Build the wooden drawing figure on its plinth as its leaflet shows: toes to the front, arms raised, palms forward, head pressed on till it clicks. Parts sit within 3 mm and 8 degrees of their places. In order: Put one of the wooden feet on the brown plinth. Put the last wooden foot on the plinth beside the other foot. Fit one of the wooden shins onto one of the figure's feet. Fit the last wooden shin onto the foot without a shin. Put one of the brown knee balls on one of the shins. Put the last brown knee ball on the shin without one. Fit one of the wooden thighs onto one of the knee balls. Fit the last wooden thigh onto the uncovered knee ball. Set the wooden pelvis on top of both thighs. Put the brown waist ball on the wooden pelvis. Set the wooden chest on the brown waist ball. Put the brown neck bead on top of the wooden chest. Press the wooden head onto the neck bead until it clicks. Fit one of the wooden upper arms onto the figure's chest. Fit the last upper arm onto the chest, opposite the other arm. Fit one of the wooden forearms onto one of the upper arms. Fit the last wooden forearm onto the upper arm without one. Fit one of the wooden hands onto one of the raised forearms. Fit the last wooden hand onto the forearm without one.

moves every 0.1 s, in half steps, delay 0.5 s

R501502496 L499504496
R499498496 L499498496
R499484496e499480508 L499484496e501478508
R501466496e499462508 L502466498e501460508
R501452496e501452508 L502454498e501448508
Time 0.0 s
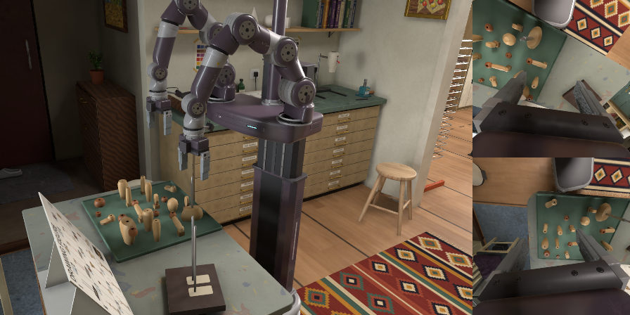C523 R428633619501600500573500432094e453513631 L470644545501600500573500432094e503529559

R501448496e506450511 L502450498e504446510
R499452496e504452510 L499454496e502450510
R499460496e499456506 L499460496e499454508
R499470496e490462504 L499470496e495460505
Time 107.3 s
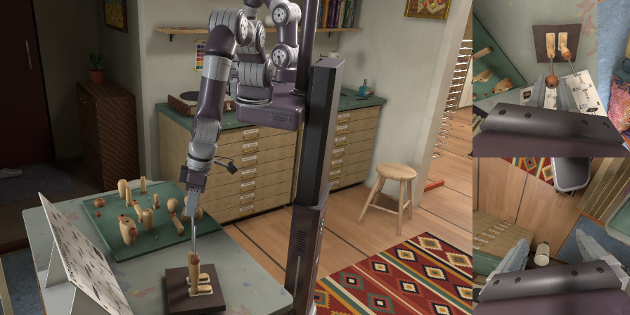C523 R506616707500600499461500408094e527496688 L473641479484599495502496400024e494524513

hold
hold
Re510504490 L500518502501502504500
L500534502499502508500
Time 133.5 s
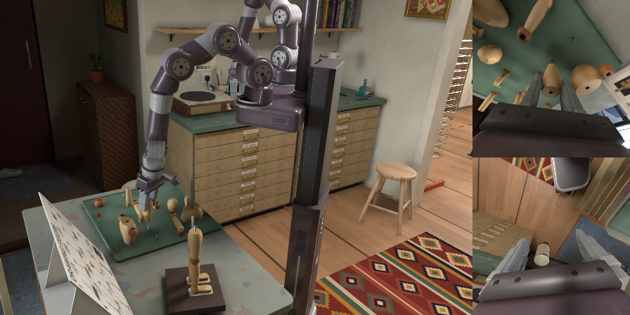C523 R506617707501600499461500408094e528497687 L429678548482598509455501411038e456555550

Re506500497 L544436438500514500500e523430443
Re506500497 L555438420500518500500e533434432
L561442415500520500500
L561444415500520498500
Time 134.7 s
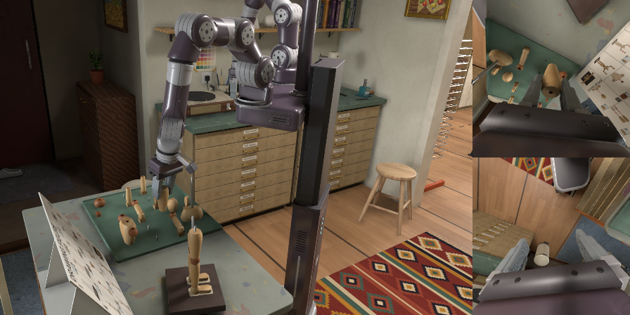C523 R506617707501600499461500408094e529497687 L449648517484598514434500425038e472528527

L559442417498520500500
L554454426498518500500
L546468437500514498500
L530488460500508498500
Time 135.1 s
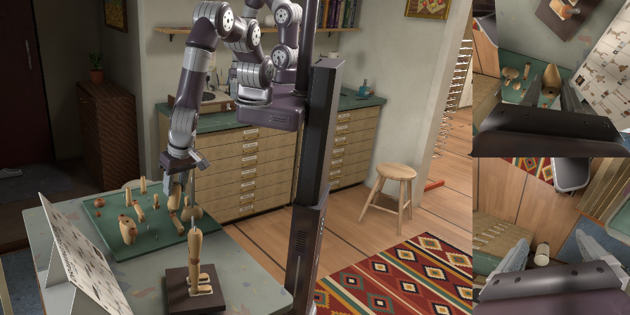C523 R506616707500600499461500408094e529497687 L461636499486598516424499435038e484520520

L511508482
L504514497498502500500
L502510500
L502506500
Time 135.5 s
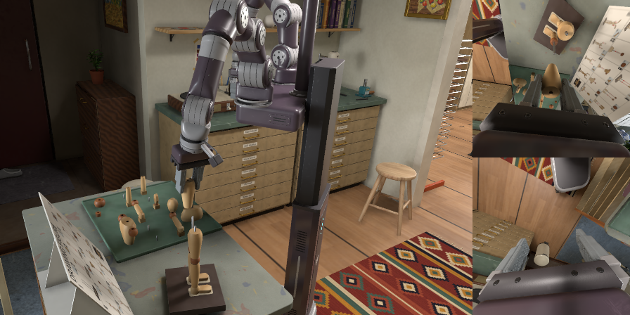C523 R506616707500600499461500408094e528497687 L471626485487598517417499444038e494518517

hold
hold
L500502502
hold
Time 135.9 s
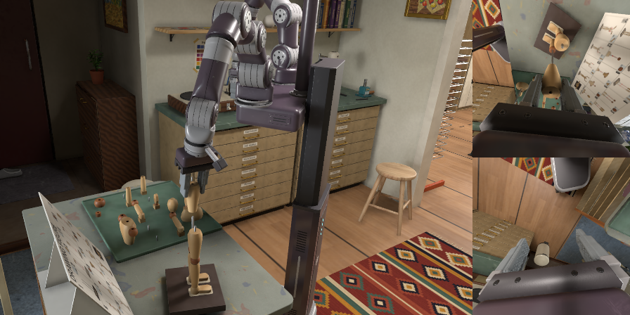C523 R506616707500600499461500408094e528497687 L474626479489598518415500448038e496520514

hold
hold
hold
hold
hold
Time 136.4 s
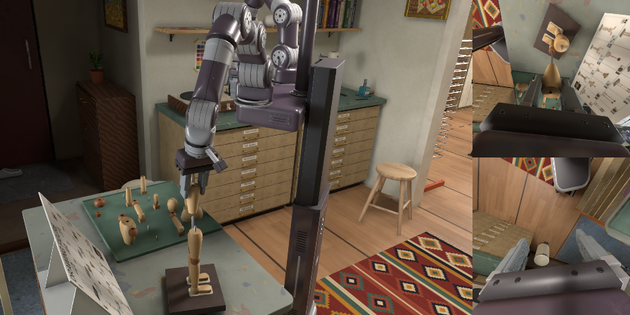C523 R506616707500600499461500408094e528497687 L475627479489598517415499448038e496520514

L501500504
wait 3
L502504502
L502508500502502500500
L500512500
L500512502
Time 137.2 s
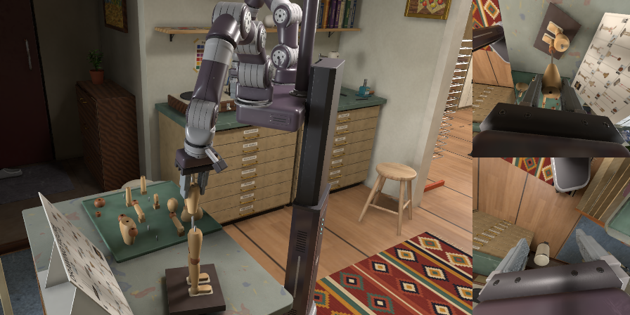C523 R506616707500600499461500408094e528497687 L474627479489598517415499448038e496520514

L500514502500500498500
L502512502
L502512502
L503512504
L500510502
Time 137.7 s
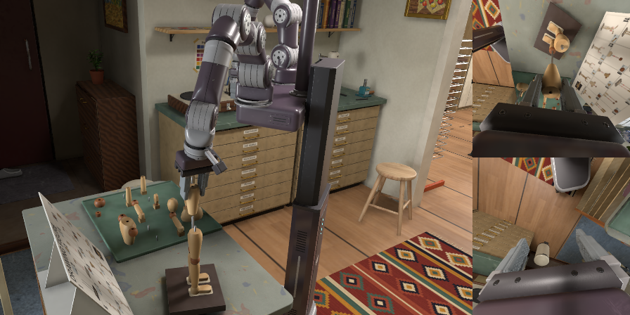C523 R506616707500600499461500408094e528497687 L474628479489598519414500449038e496522513

L500506502
hold
hold
hold
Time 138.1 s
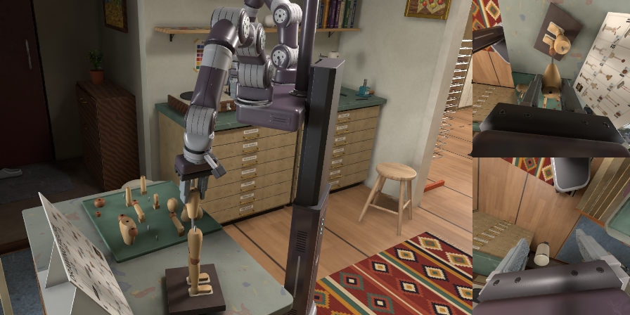C523 R506616707500600499461500408094e528497687 L475630479490598519414501449038e495523512

L500522502
L500546502
L500562502
L502566502
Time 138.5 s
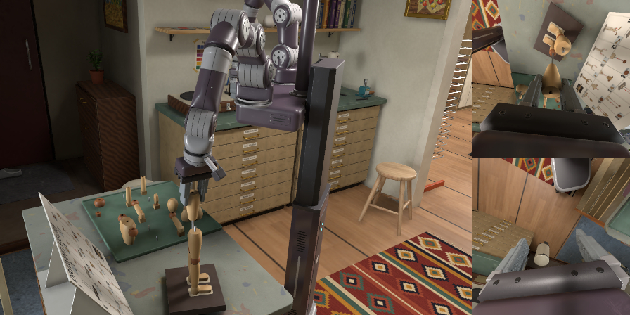C523 R506616707500600499461500408094e528497687 L475632479490598519414501449038e495524512

L502566502
L502562502
L500550502
L500536502
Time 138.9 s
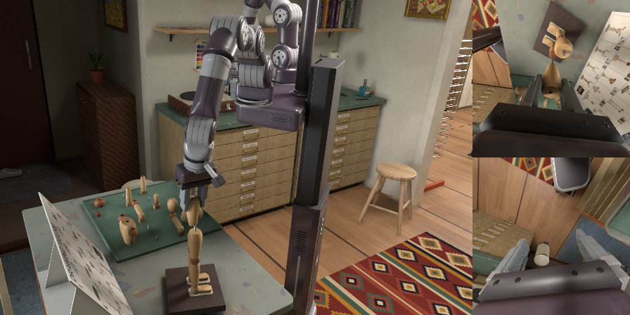C523 R506616707500600499461500408094e528497687 L474636479490598519414501449038e495528510

L500518502
hold
hold
hold
